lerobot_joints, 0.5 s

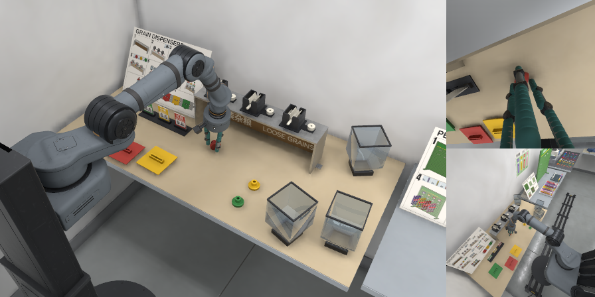R joints 25 -18 77 76 21 27 -62, 666 -73 29, 14 17 -98, 39 -92 -10, 40. Torso joints 859. Base. Camera -335 -767 1164, 61 40 -69, 54 -84 -1
{"j1.pos": 25.2, "j2.pos": -17.8, "j3.pos": 76.9, "j4.pos": 75.5, "j5.pos": 20.9, "j6.pos": 27.0, "j7.pos": -61.9, "grip.pos": 31, "t1.pos": 858.9, "forward.pos": 0.0, "left.pos": 0.0, "turn_left.pos": 0.0}

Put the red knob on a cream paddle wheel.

{"j1.pos": 25.5, "j2.pos": -18.2, "j3.pos": 76.7, "j4.pos": 76.0, "j5.pos": 21.7, "j6.pos": 26.5, "j7.pos": -62.2, "grip.pos": 0, "t1.pos": 858.9, "forward.pos": 0.0, "left.pos": -0.2, "turn_left.pos": 0.0}
